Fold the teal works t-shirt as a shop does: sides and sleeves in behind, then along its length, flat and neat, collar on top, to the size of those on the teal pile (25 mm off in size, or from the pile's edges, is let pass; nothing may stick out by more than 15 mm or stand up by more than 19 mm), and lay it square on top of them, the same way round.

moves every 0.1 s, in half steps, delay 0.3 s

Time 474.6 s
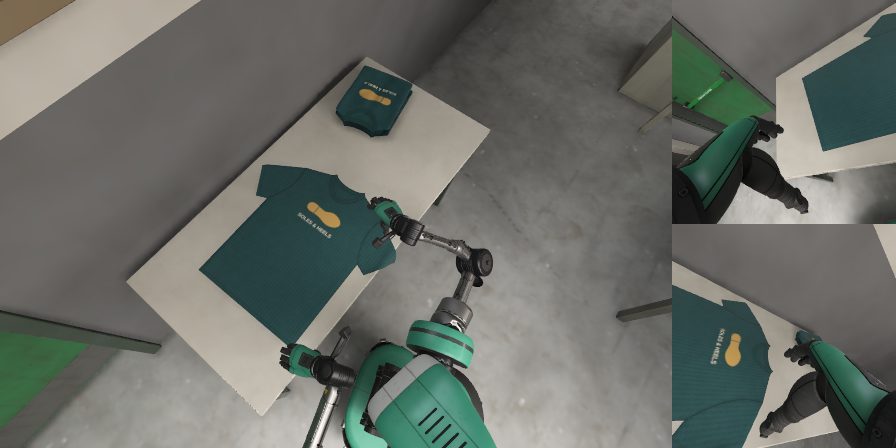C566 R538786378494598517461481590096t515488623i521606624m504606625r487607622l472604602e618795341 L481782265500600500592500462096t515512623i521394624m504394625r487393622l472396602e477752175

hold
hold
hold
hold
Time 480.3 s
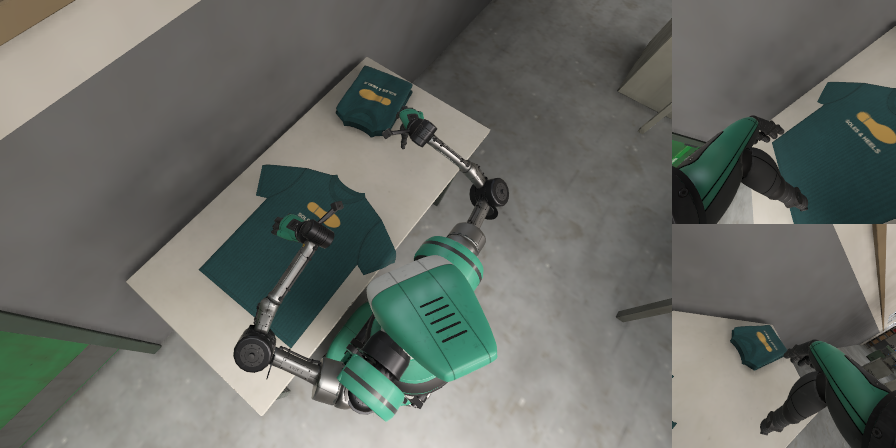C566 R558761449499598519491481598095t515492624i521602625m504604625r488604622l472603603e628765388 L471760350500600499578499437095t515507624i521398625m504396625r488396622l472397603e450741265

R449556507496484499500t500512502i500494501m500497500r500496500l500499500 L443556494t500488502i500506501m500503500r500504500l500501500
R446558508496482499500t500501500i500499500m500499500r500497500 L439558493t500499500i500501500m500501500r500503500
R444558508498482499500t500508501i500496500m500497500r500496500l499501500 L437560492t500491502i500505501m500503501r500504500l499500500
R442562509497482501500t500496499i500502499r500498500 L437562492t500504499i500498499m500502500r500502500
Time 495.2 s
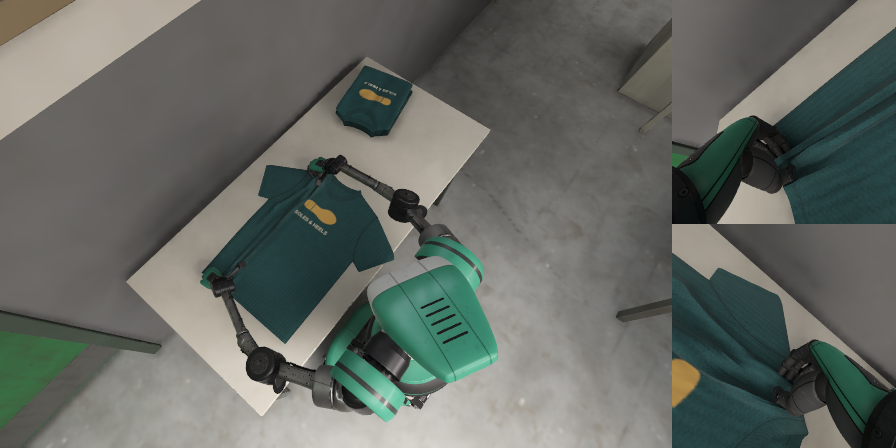C566 R482856459499600501422499563021t515531623i521567625m504567625r488569622l472570609e562788390 L387856342499600501578501438023t515471624i521434625m504433625r488432622l472430609e451782258

Rt500500501i501500500m500499500r500496500l500496500 L501510498t500497500i500501500m500501500r500506500l500506500
Rt501509498i500495499m500497499r500495500l500495500 Lt501489498i500505499m500503499r500507500
R502510501t501517496i500491498m500495499 Lt502481496i500510498m500506499
Rt502519495i499491498m500495499r500497500 L500508500t502480494i500511497m500506498
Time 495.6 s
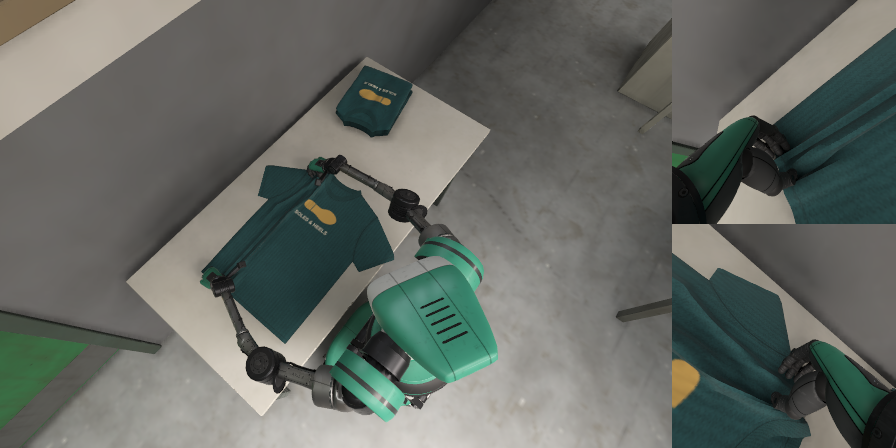C566 R482856459499600501422499563030t515525624i521570626m504570625r488570622l472571609e562788390 L387856342499600501578501438030t515476624i521431625m504430625r488430622l472429609e451782259

Rt502521492i499489497m500494498r500498500l500498500 L500508500t502480492i499512496m500506498r500502500l500502500
Ri500491498m500495499r500497500l500497500 Lt501489496i500507498m500504499r500502500l500503500
R503506499t500504499i500495499m500497500r500497500l500497500 L503508499t500496499i500504499m500502500r500502500
R503508499t499498502i500498500m500499501 Lt500500501i500502501m500501501l500502500
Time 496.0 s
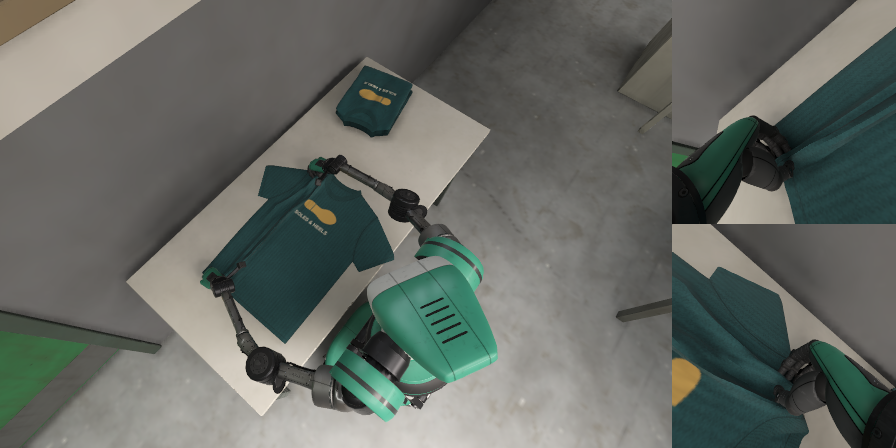C566 R482857459499600500422499563007t516541621i521562624m504565624r488564622l472567609e562788390 L387856342499600501578501438006t517459621i521439624m504436624r488437622l472434609e451782258

Rt499495503r500498500l500498500 Lt499502502i500501501r500502500l500502500
Rt499494503i500500501r500498500l500497500 Lt499504502r500502500
Rt499494502m500500501l500498500 L501510498i500500501
Rt499492502i500502501m500501501r500501500l500501500 Lt499505501i500499500m500500501r500499500l500498500
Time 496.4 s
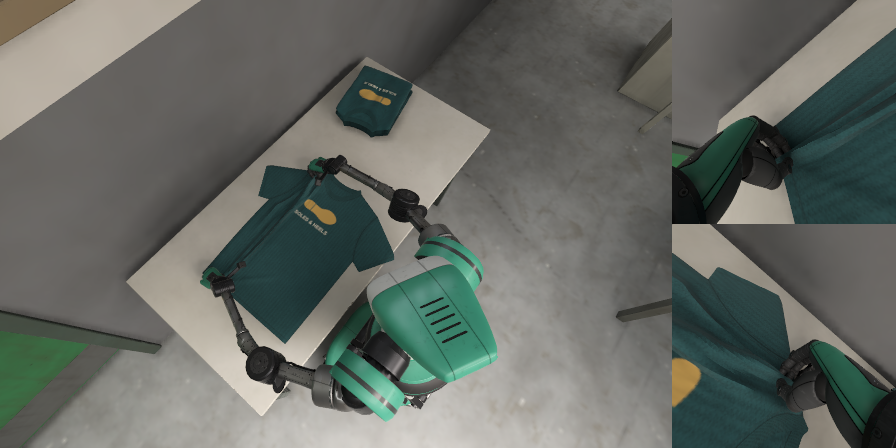C566 R482857459499600501422499563002t517545620i521561624m504562624r488561622l472563609e562788390 L387856342499600501578501438006t516460621i521439624m504437624r488439622l472437609e451782259

Rt499493503i500503501m500502501r500501500l500501500 Lt499507502i500498501m500501501r500497500l500497500
Rt499490503i501502501m500500501r500502500l500503500 Lt499507502
Rt499494502i501503501m500501501r500499500l500499500 Lt500503501i500497501m500499501r500501500l500502500
Rt501506498i500496499m500498499r500496500l500497500 Lt501491497i500504499m500502499r500505500l500505500
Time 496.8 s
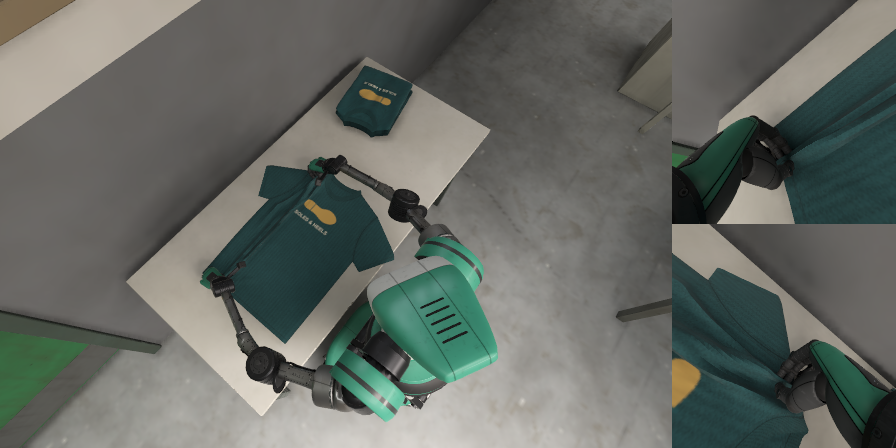C566 R482857459499600501422499563008t516538622i520560624m504562624r488561622l472562609e562788390 L387856342499600501578501438011t515465623i521440625m504438625r488440622l472437609e451782259

Rt502517494i499490497m500495498l500496500 Lt502480493i500509497m500505498
Rt502520492i499488496m500494498 L501510498t503476491i499512496m500506498
Rt502521489i499488495m500494498 Lt503476489i499513495m500507498
Rt503522489i500487495m500494498r500499500l501499500 Lt503476488i499514494m500507497
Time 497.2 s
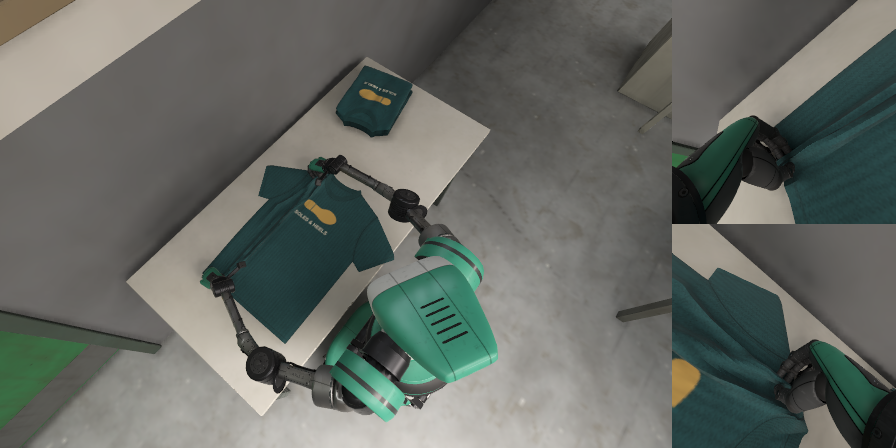C566 R482857459499600501422499563001t516543622i521558624m504559624r488557622l472560609e562788390 L387856342499600501578501438004t516460622i521441624m504439624r488443622l472441609e451782259

Rt503523488i500486495 Lt503475487i500515494m500508497r500501500l500501500
Rm501494498r500499500l500499500
Rt503523488m501493498r500499500l500498500 L501510498i499516494m501508497r500502500
Rt502524488i499485494r500499500 Lt503475487l501501500
Rr500499500 Li499516494
Ri499484494m500493497r500499500l500499500
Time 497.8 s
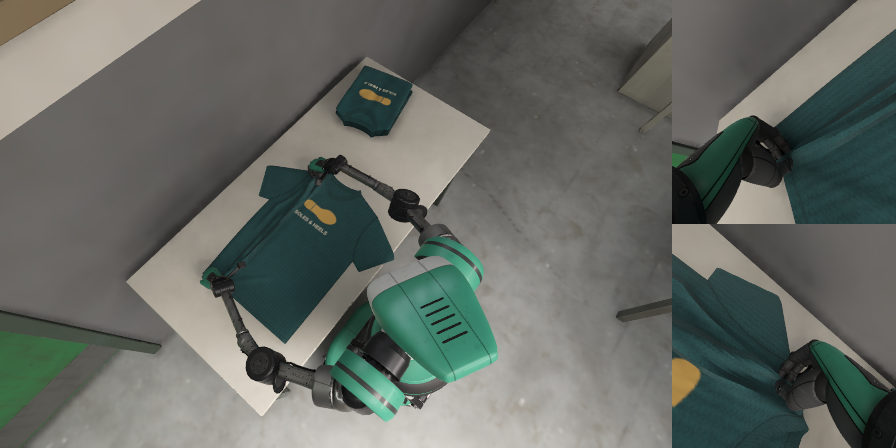C566 R482857459499600501422499563000t517543622i521558624m505558624r488556622l472558609e562788390 L387856342499600501578501438002t516458622i521441624m504441624r488444622l472442609e451782259

Rm500492497r500499500 Lm500508497l500501500
Rt502525487r500499500 Lt503474487
Rr500499500l500499500
Ri499483494 Li499517494
Lr500501500
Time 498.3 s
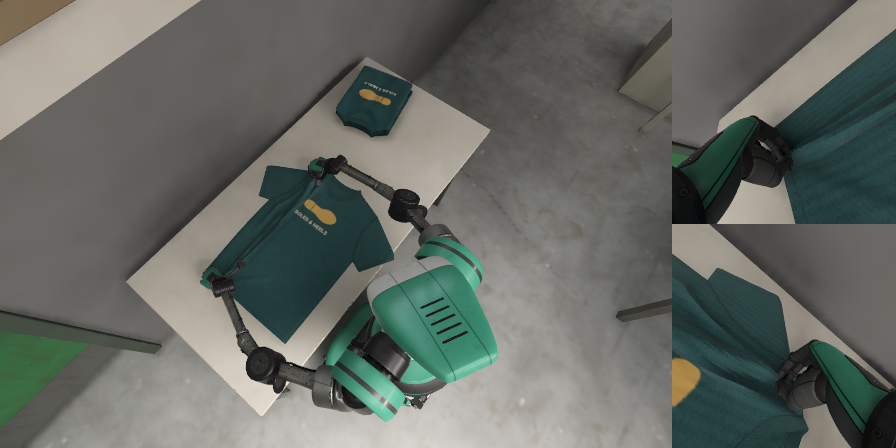C566 R482857459499600501422499563000t517543622i521558625m504558624r488554622l472556609e562788390 L387856342499600501578501438002t516458622i521441625m504441624r488445622l473443609e451782259

Rr500499500 Lm500509497
Rm500492497 Lt503473486r500502500l500501500
Rt503526487l500499500 Li499517493
hold
Ri498483493r500499500 Lm501509496
Rt503526486m501491496
R500508500 L503508499t503472486
R502496501 L503496499
R502480501 L503480499498502499500
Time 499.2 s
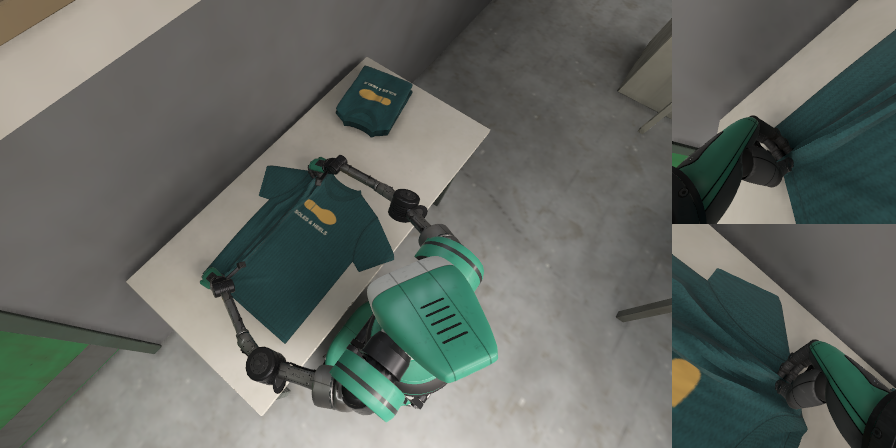C566 R482856459499600501422499563000t515544622i519558625m504558625r488554622l472555609e562788390 L387856342499600501578501438002t516459622i522442625m504442625r488446622l472444609e451782258

R502464501500500500500 L500464500i498518493
R502452501501500503500 L501452498l500501500
R502448501 L501448498
R500446500501498503500 L499446497501500503500r500501499
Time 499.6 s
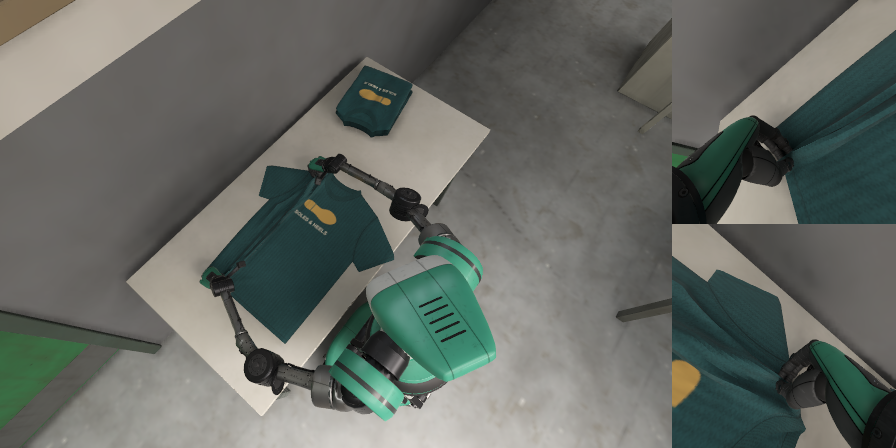C566 R482852459499600501422499563000t515544622i519558625m505557625r488553622l472555609e565787391 L387851342499600500578501437002t517459623i523441625m504442625r488446622l472444609e450781256

R498444499501498503500 L498444499
R500442500501500503500 L499444497501500503500
R501440498503500503500 L499440497503500503500r500501500
R501440498505500504500 L497440497505500504500e490474480
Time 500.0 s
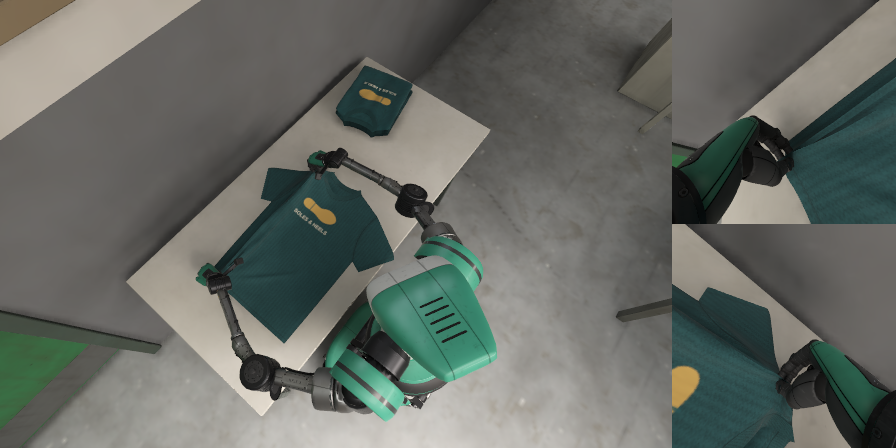C566 R482842459498600502422497562000t515544622i519558625m505557625r488553622l472555609e570785394 L387841341498600501578502437002t517459623i523442625m504442625r488447622l472445609e448777252

R499440497504500506500 L497440497505500504500
R497440497504500506500 L495440496504500506500
R495440496504500506500 L496440494504500506500
R495442496504500506500 L496444494504500506500
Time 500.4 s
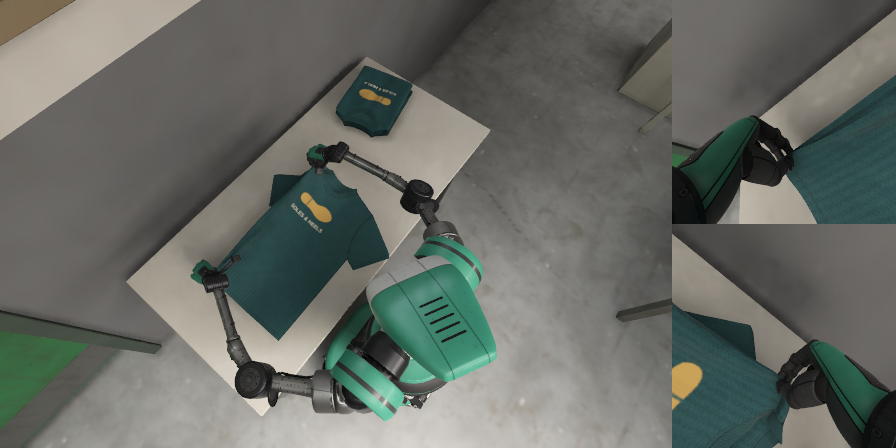C566 R482829459495600505422493562000t515544622i519558625m505557625r488553622l472555609e574782396 L387828341495600504577506437002t517459623i523442625m504442625r487447622l472445609e446772248

R496444494505500508500e518482509 L494444494506500506500
R496448494505500508500 L494446494507500509500
R496450494505500508500 L494450494505500508500
R496454494505500508500 L494456494506500506500
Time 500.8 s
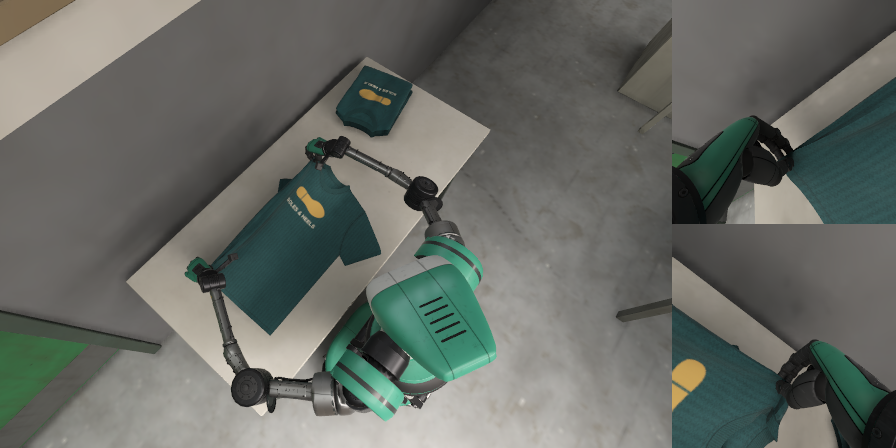C566 R480817458490599508423487562000t515544622i519558625m505557625r488553622l472555609e578779398 L385816340490599508577512437002t517459623i523441625m504442625r487447622l472445609e446768244

R496460494506500506500 L491458495506500506500
R496464494506500506500 L493462495506500506500
R496468494506500506500 L495468496506500506500
R498474495504500506500 L496476494504500506500e498486487
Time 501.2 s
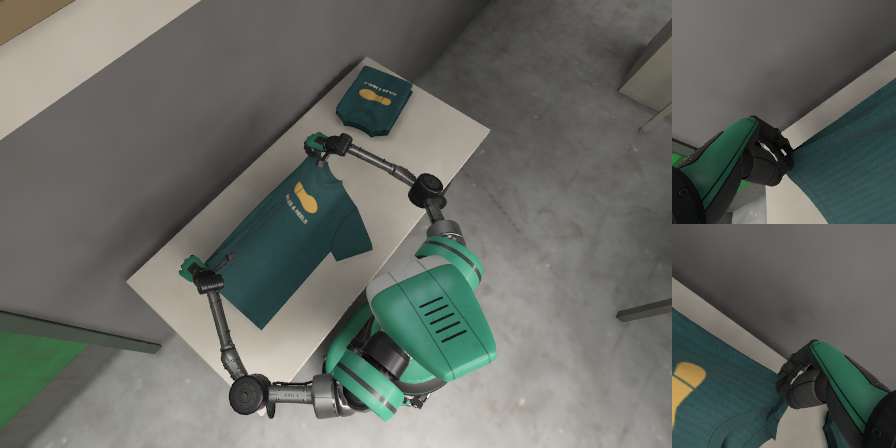C566 R479807457484598513424480561000t515544622i519558625m505557625r488553622l472555609e580777398 L384806339485598512576520438002t517458623i523441626m504442625r487447622l472445609e445766240

R499486497 L499486496e499490491
R500494500 L501494498
hold
hold
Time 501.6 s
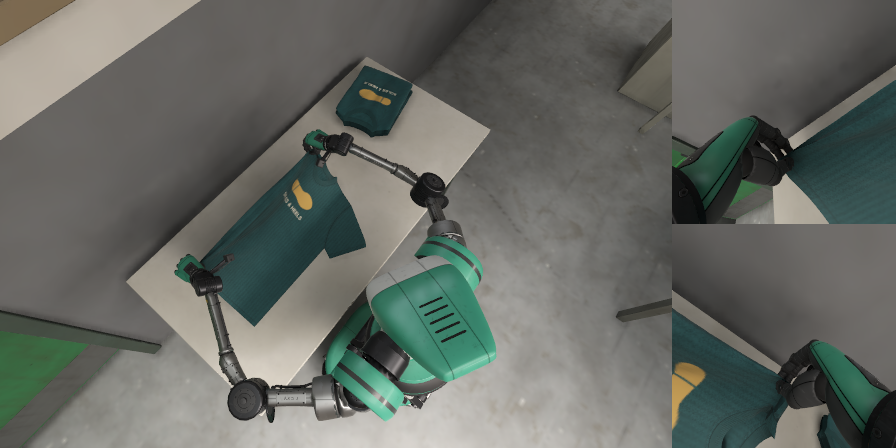C566 R478802457480597516425475561000t515544622i519558625m505557625r488553622l472555609e582777399 L383801338481597515575525439002t517458623i523441626m504442625r487447622l472445609e445764238

L500500500
hold
hold
hold
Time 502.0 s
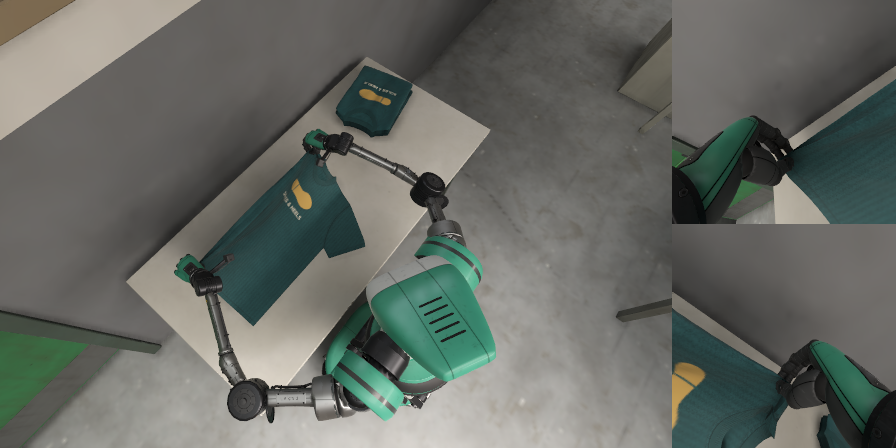C566 R478802457480597516425475561000t515544622i519558625m505557625r488553622l472555609e582776399 L383801338481597515575524439002t517458623i523441626m504442625r487447622l472445609e445764238

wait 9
R497486497501500503500 L497486497501500503500
R494474494503500503500 L494474494503500503500
R493464491505500504500 L491464488505500504500
R491460490504500506500 L490460488506500506500t502472486
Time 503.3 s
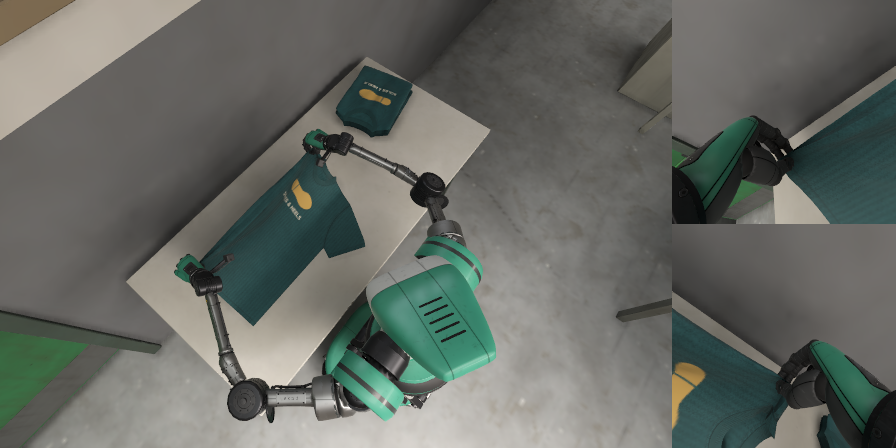C566 R478802457480597516425475561000t515544622i519558625m505557625r488553622l472555609e582776399 L383801338481597515575524439002t517458623i523441626m504442625r487447622l472445609e445764238

R489456490504500506500 L489456490506500506500
R489454490506500506500 L487456489506500506500i497519492m500510496
R487452489506500506500 L485452488506500506500
R485450488505500508500 L485450488505500508500r500501500l500501500
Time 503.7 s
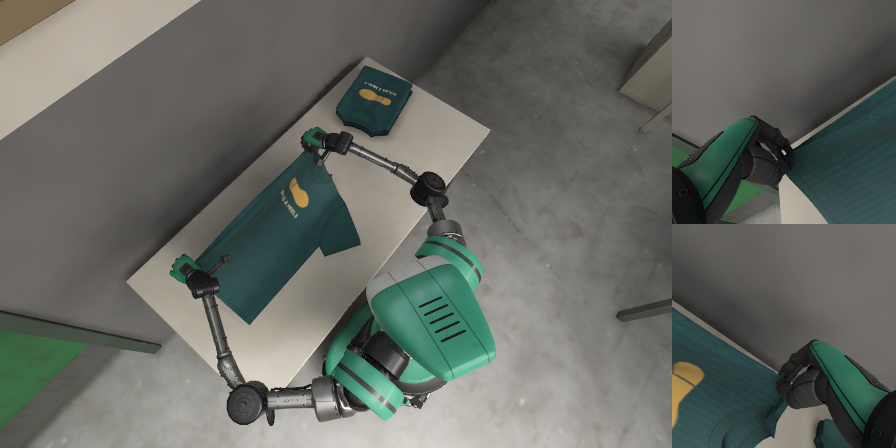C566 R476794455477596518426470560000t515544622i519558625m505557625r488553622l472555609e581775399 L381793336477596519574530440002t517458623i523441626m504441625r487447622l472445609e445762235

R483446489507500509500 L483446488507500509500
R483446489507500509500e493484502 L481444487507500509500
R481444489507500509500 L479444486507498509500
R481442489507500509500 L481444489507498509500
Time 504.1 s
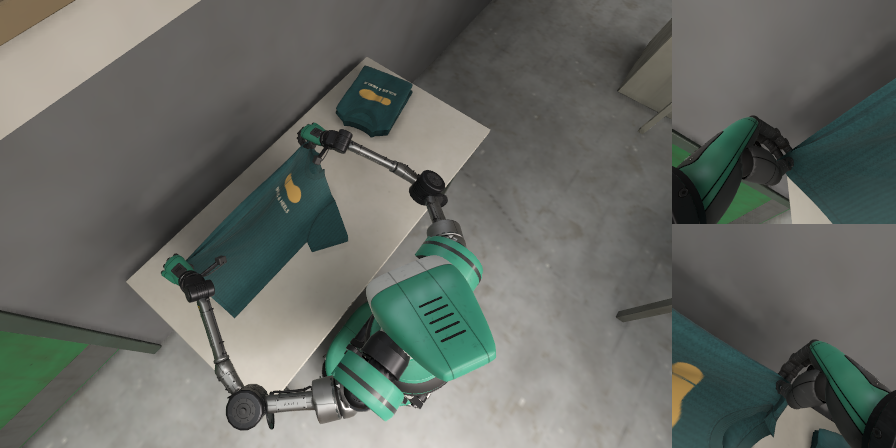C566 R473784453472593523427464558000t515544622i519558625m505557625r488553622l472555609e580773399 L377783334472593522572536441002t517458623i522441626m503442625r487447622l472446609e445760233

R481444489507500509500 L479442488507500509500
R480440491507500509500 L478440490509500510500e499480497
R478440490509500510500 L478442490509500510500i498520492
R478440490509500512500 L476440489509500512500
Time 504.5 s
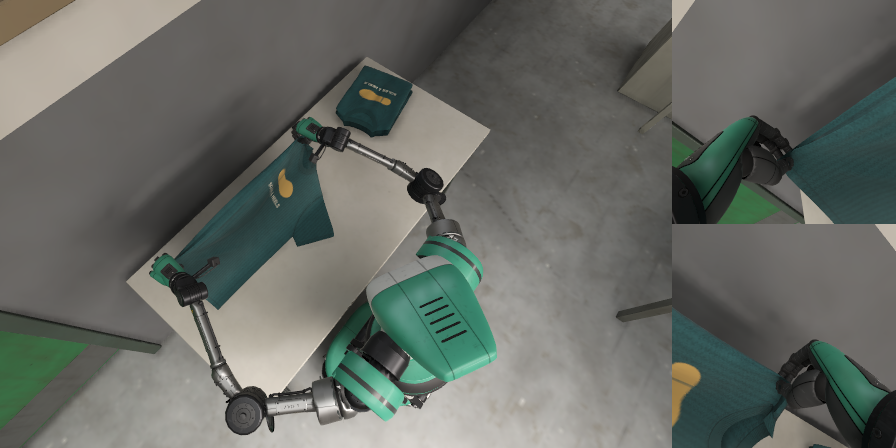C566 R468772451466590527430456556000t515544622i519558625m505557625r488553622l472555609e577770400 L373771332466590527570544444002t517458623i522441626m503442625r487447622l472446609e445758231

R478442490509500512500 L477440487509500512500
R476440491509500510500 L478440490509500510500t502472485r500501500
R477442494509500510500 L476442491509500510500m501511495
R475442493509500512500 L475442493509500512500
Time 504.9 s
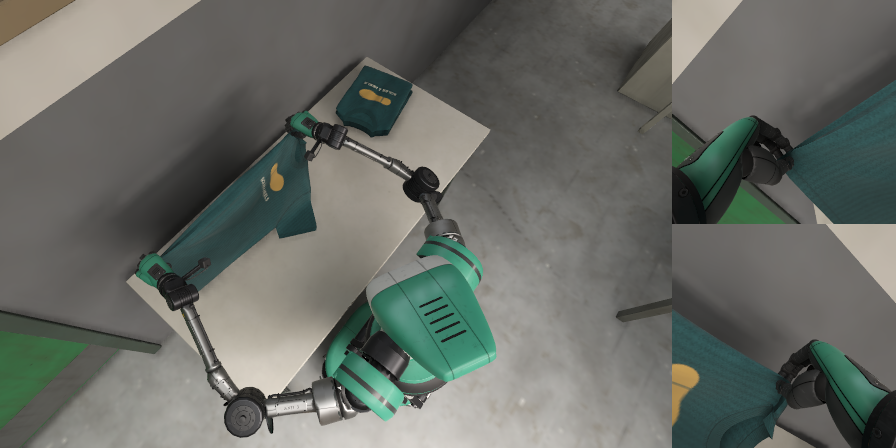C566 R463759449459585533433448553000t515544622i519559625m505557625r488553622l472555609e573768399 L367758330459585533566552447001t518458623i524441626m503441626r487447622l472446609e445754231

R474444495509500512500i501481492 L472446494509500512500
R474446495509500510500 L472446494509500512500
R474448495507500509500e474476495 L472448494509500510500
R474450495507500509500 L474448495507498509500
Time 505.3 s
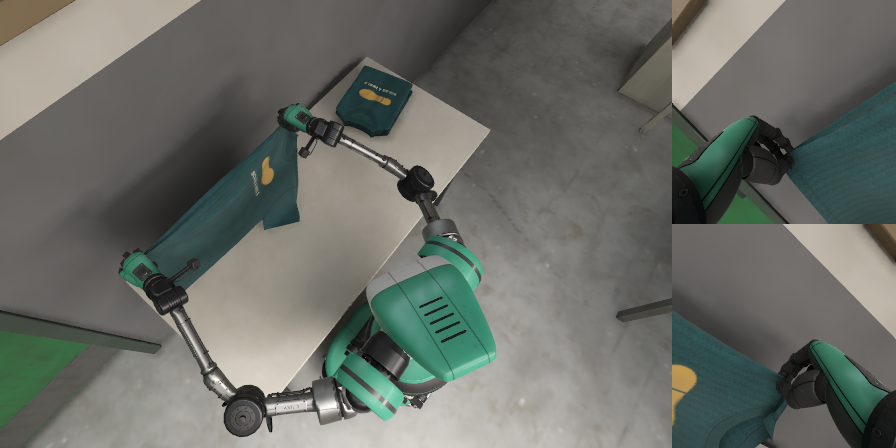C566 R458747448453580538438440550000t515544622i519559625m505558625r488553622l472555609e567764398 L362746329453580538562560450001t518458623i525441626m503441626r487448622l472446609e445752233

R475450498509500512500 L474452497507498509500
R475454499509500512500 L475454499507500511500
R477458500507500509500 L477456500507500511500
R477460498505500508500 L477458498507500509500
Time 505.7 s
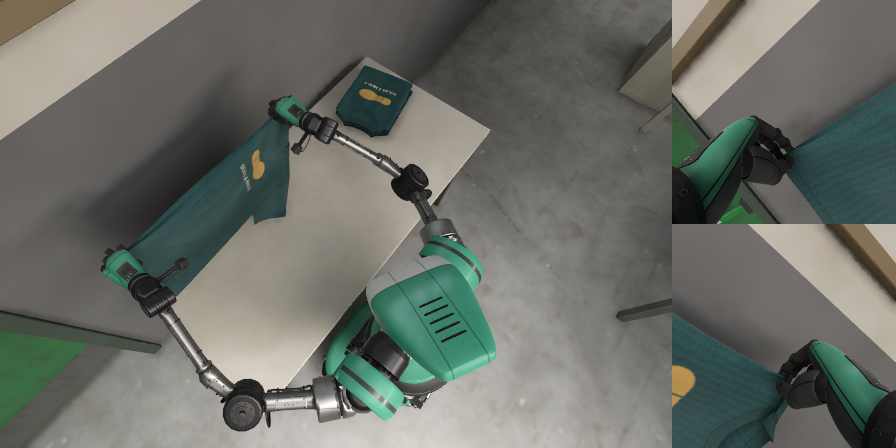C566 R452736447448574542442433546000t515544622i519558625m505558625r488553622l472555609e561760397 L356735328448574542558567454001t518457623i525441626m503441626r487448622l472446609e445750237

R479462499505500508500 L478462496508500507500
R479464499506500506500 L479464499506500506500
R483468500506500506500 L481470500504498506500
R487474500506500506500 L485474501504498506500
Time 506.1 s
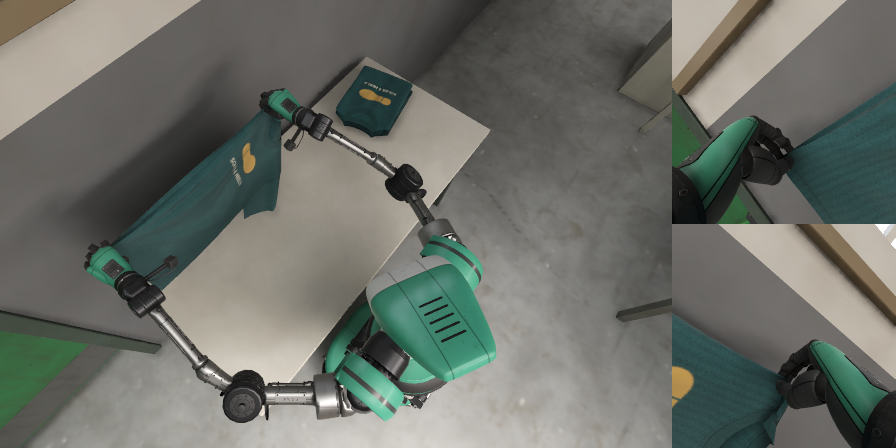C566 R446727447443569545446427543000t515545622i519559625m505558625r488553622l472555609e556757395 L350726328443568546553573457001t518457623i525441626m503441626r487448622l472446609e445747242

R492484499 L492484499502500505500
hold
hold
hold
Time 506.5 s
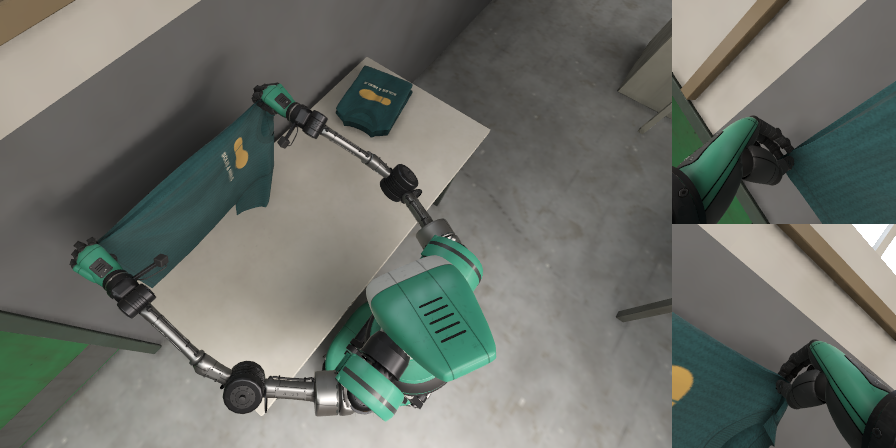C566 R442721447440564548449423540000t515545622i519559625m505558625r488553622l472555609e553754393 L347721328441565548551576460001t518457623i525441626m503441626r487448622l472446609e446745246

hold
hold
hold
R504498501
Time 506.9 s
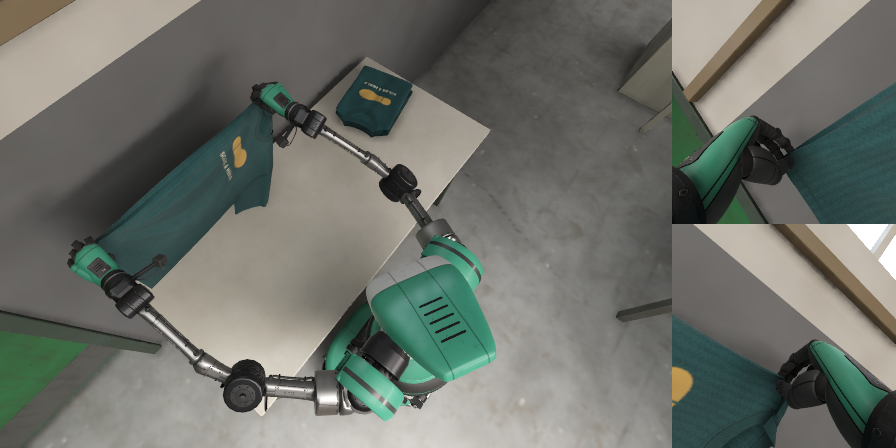C566 R442721447440564548450423540000t515545622i519559625m505558625r488553622l472555609e552754393 L346720328440564548550577460001t518457623i525441626m503441626r487448622l472446609e446745246

hold
hold
hold
hold
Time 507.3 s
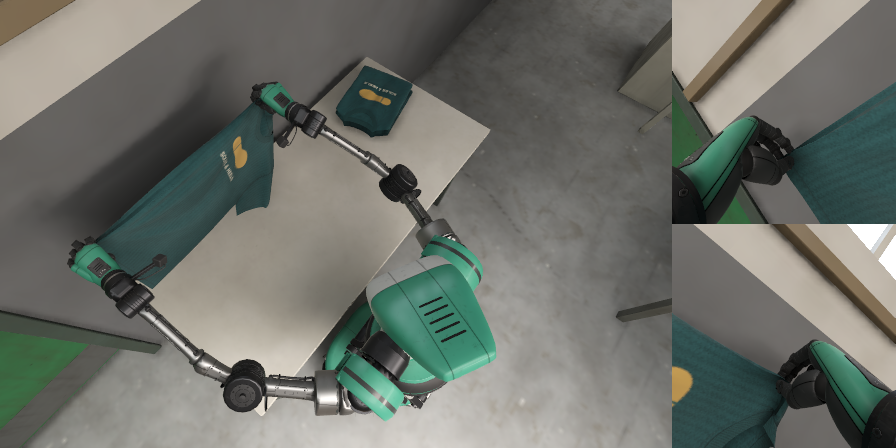C566 R442721447440564548450423540000t515545622i519559625m505558625r488553622l472555609e553754393 L346720328440564548550577460001t518457623i525441626m503441626r487448622l472446609e446745246

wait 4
R506510494498500499500 L506510496501500498500e500500481
R512522490497502497500 L512522491499500497500e499506468
R517530487497502497500 L518530485497500497500e497516461
R521532482497500497500 L521536482498500495500
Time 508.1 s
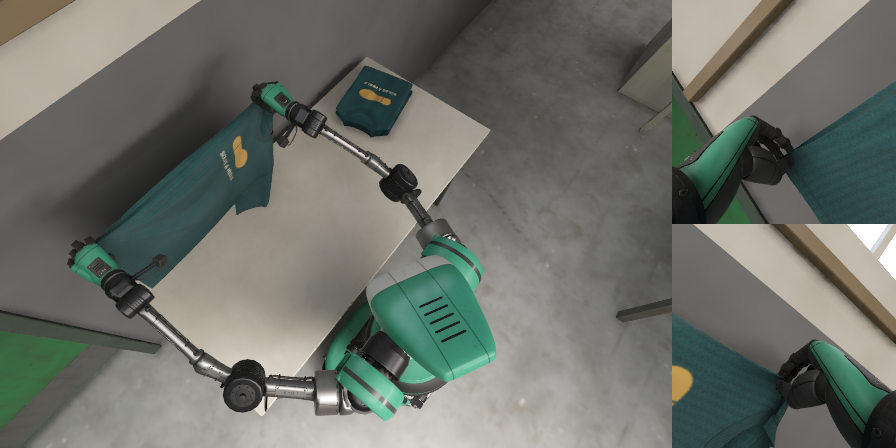C566 R443721447440564548450423540000t515545622i519559625m505558625r488553622l472555609e553755393 L347721328440564548550577460001t518457623i525441626m503441626r487448622l472446609e446745245

R526536482495500496500 L524536481498500495500
R527536478496500494500 L529534479496500494500
R533536474496500494500e540522512 L533536474496500494500
R536536470496500494500e542518513 L536536470496500494500
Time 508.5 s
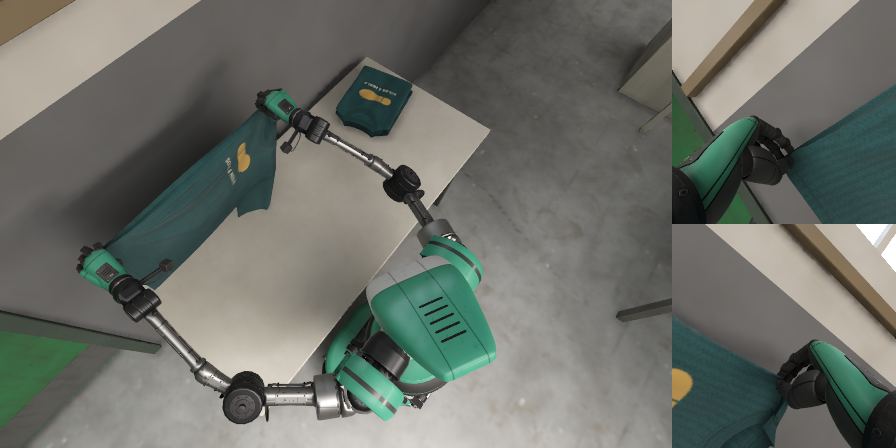C566 R446728444442567547448426542000t515545622i519559625m505558625r488553622l472555609e558760396 L350728325442567547552575459001t518457623i525441626m503441626r487448622l472446609e445749236

R539538467496500494500 L539536467496500494500
R542540466494500494500 L542538466496502494500
R542536466494500494500 L542538466494502494500
R542538466494498494500 L543538464494500494500
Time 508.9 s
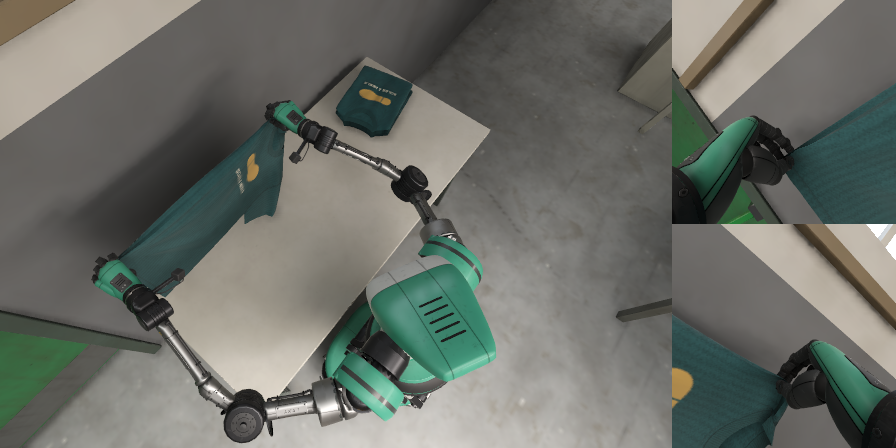C566 R453736439445570545445429544000t515545622i519559625m505558625r488553622l472555609e567765398 L357736319444570545555571457001t518457623i525441626m503441626r487448622l472446609e447753225

R542540466494498494500 L543540464495500492500
R542540466495500492500 L542540466495500492500
R541540468495500492500 L541540470495500492500
R539540469494500494500 L539540469494500494500
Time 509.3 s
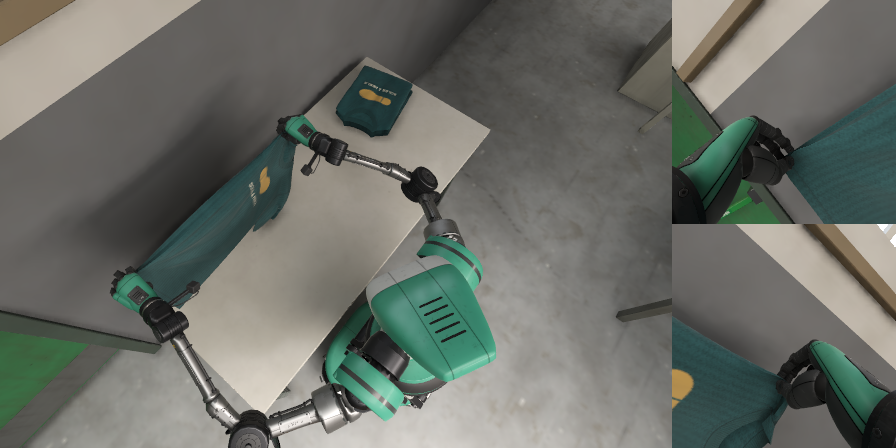C566 R462745431448574542442433547000t515544622i519558625m505558625r488553622l472555609e577770400 L366744312447574542558567454001t518457623i525441626m503441626r487448622l472446609e451755213

R536540470494500494500e542502500 L536540470494502494500
R535538472494500494500 L536538470496502492500
R533534474495500492500 L534536472496500492500
R531534473495500492500 L530534475494500494500
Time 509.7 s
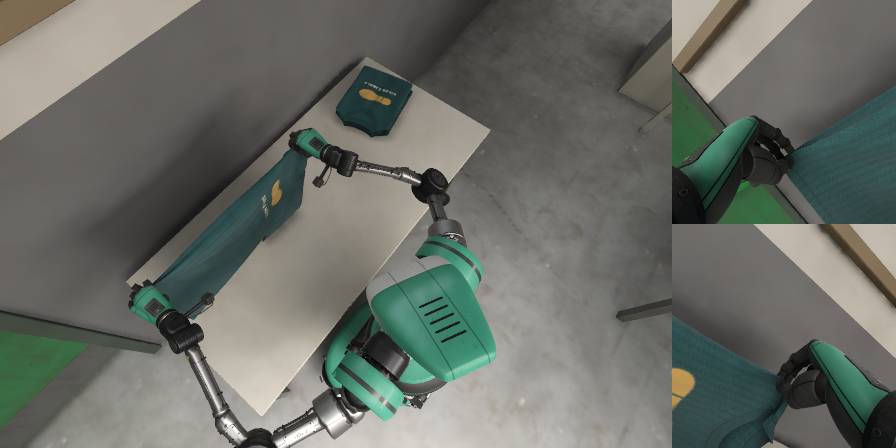C566 R471754424451578539439437549000t515544622i519558625m505558625r488553622l472555609e586772400 L375753305451578539561563452001t518457623i525441626m503441626r487448622l472446609e455756204

R528530476496500494500 L527532478494500494500
R526530480495500496500 L526528480496500494500
R523524483495500496500 L524524481498500495500
R520520486498500495500 L521520484497500497500
